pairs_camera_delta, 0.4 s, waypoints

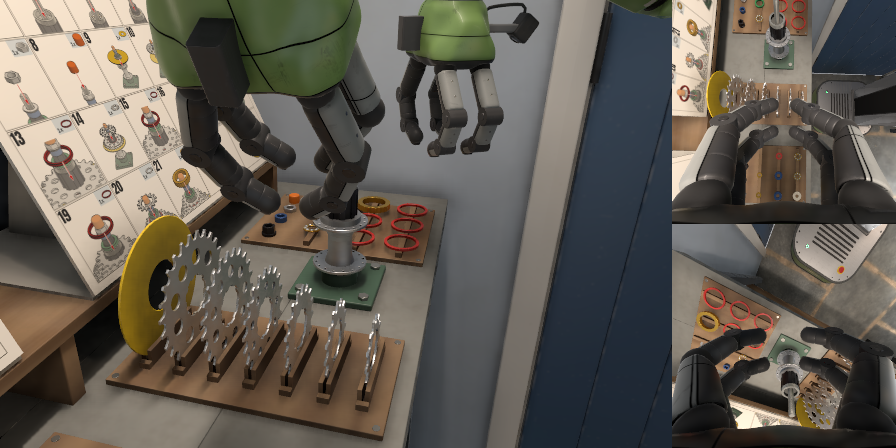R 111 -78 576, -1 91 41, 26 40 -88, 33, tips 18 -25 130, 18 25 131, -18 25 131, -18 -24 130. L -25 -31 338, 11 56 82, 97 12 -21, 12, tips 18 14 147, 18 -14 146, -18 -14 146, -18 14 146. Base. Camera 300, 2 -91 -41

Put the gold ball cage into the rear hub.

R: position x=-68 y=+36 z=+48 rotation rx=+0.4 ry=-31.2 rz=-13.2 grip=+1 thumb thumb_x=+0 thumb_y=+0 thumb_z=+0 index index_x=+0 index_y=+0 index_z=+0 middle middle_x=+0 middle_y=+0 middle_z=+0 ring ring_x=+0 ring_y=+0 ring_z=+0 | L: position x=+0 y=+0 z=+0 thumb thumb_x=+0 thumb_y=+0 thumb_z=+0 index index_x=+0 index_y=+0 index_z=+0 middle middle_x=+0 middle_y=+0 middle_z=+0 ring ring_x=+0 ring_y=+0 ring_z=+0 | base forward=+0 left=+0 turn_left=+0.0
